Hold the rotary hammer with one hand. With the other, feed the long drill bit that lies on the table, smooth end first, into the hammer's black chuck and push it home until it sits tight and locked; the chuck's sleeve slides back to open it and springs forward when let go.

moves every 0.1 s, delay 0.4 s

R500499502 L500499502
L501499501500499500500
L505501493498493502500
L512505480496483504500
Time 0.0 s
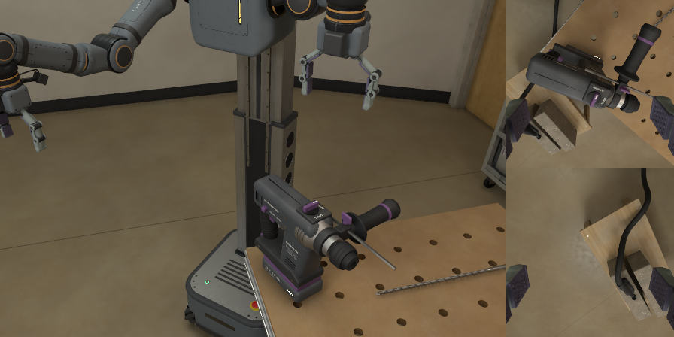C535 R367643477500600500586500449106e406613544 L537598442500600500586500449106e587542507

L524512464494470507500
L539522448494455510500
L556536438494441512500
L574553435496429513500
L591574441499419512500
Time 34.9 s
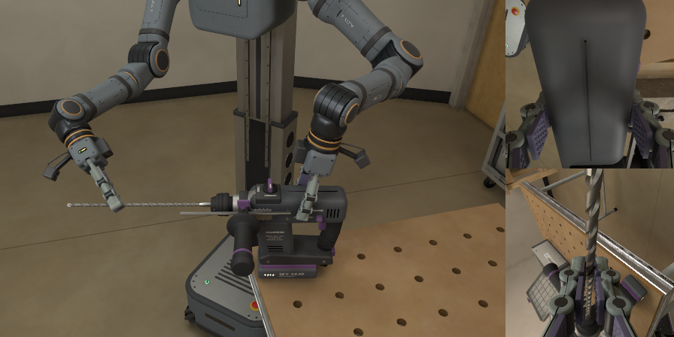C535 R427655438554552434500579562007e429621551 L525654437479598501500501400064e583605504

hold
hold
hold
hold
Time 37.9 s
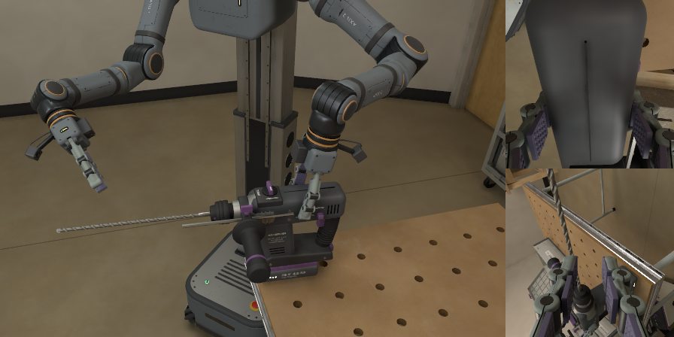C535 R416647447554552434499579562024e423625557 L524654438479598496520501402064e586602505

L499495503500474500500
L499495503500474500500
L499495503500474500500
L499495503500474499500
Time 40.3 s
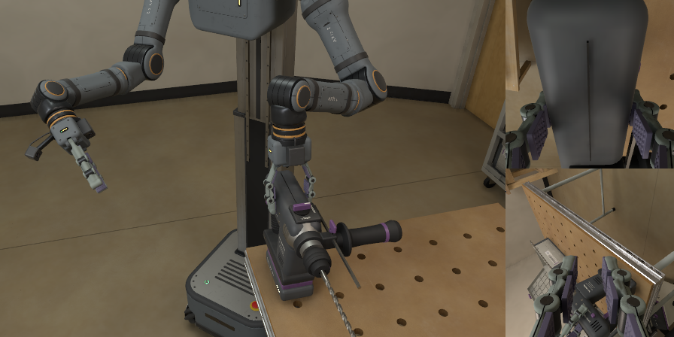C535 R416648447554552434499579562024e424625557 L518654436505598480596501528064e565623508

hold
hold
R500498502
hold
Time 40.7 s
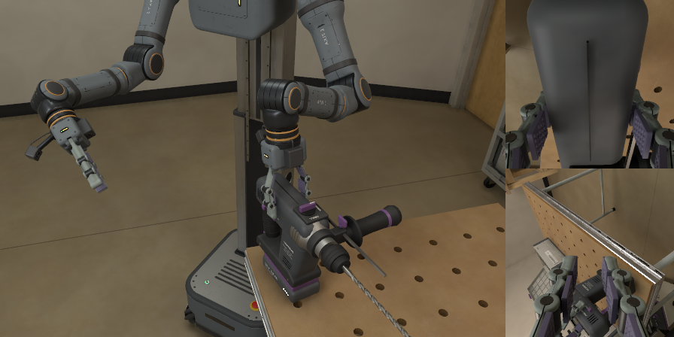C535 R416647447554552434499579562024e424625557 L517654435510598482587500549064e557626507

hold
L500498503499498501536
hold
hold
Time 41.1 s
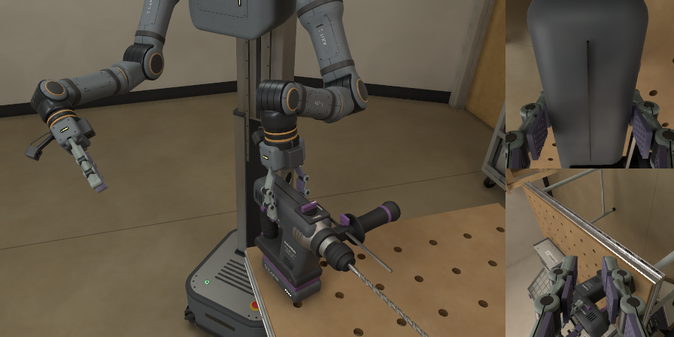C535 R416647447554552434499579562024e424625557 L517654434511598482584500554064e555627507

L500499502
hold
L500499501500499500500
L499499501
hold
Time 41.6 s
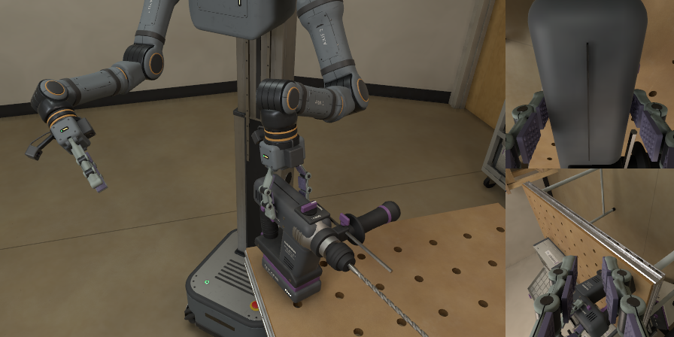C535 R416647447554552434499579562024e424625557 L517654435511598482584501555080e556627507

hold
hold
L500498502
L500495501498500498500
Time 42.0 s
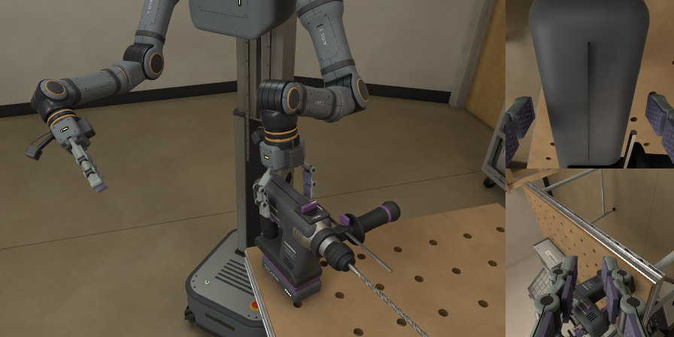C535 R416647447554552434499579562024e423625557 L517654435511598482583501556100e556627507

L500491501495500497500
L500484501490500493500
L500479501485500490500
L500473501481500488500
L500470501479500487500
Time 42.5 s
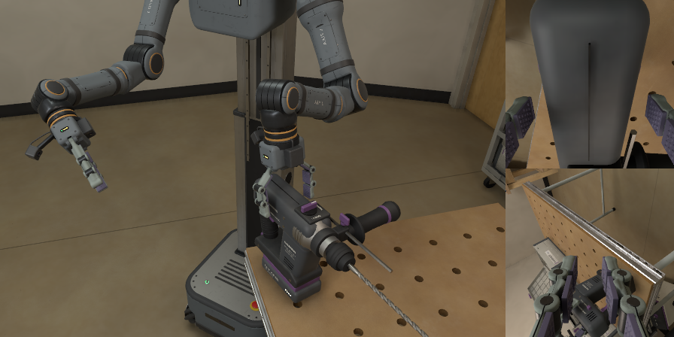C535 R417647447554552434499579562024e423625557 L517654435512598482583500556100e555627507

L501468501478500486500
L501468501478500485500
L501469501478500485500
L501471501480499486500
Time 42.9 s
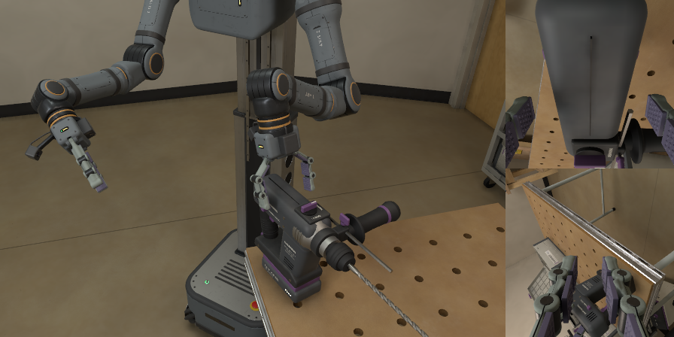C535 R416647447554552434499579562024e423625557 L517648434520592467583501555100e552630510

L502475501484499489500
L502481501488499491500
L501488502
L501495502496500497500
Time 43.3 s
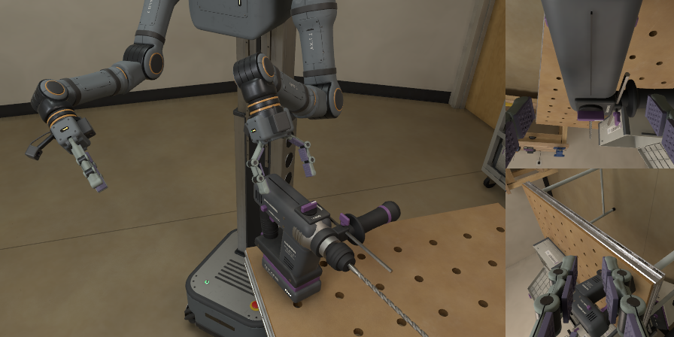C535 R416647447554552434499579562024e423625557 L517639434532579448584502554100e543635517

hold
hold
L500498501
hold
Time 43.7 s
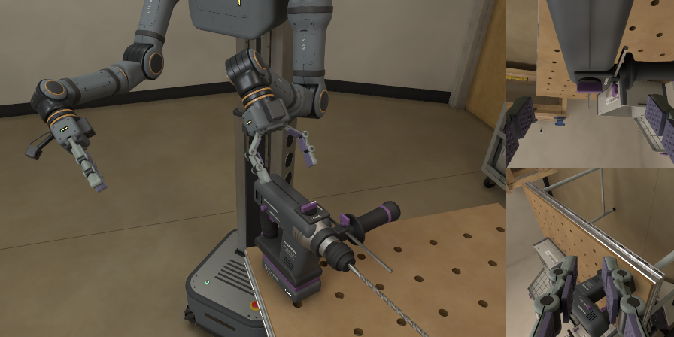C535 R416647447554552434499579562024e423625556 L517634434539569439584501555100e535638524

hold
L500499501
hold
hold
hold
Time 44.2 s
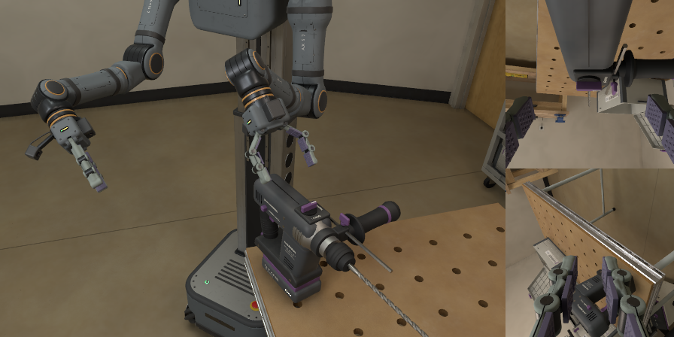C535 R416647447554552434499579562024e423625557 L517633434539568438584502555100e535639525

hold
hold
hold
hold
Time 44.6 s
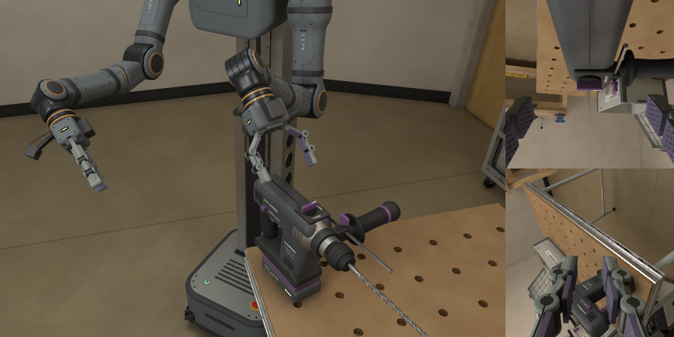C535 R416647447554552434499579562024e423625557 L517633434539568438584502555100e535639525

hold
hold
hold
hold
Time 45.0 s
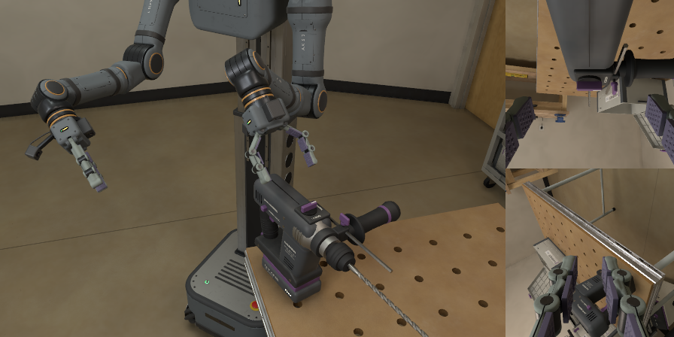C535 R416647447554552434499579562024e423625557 L517633434539568438584502555100e535639525

done
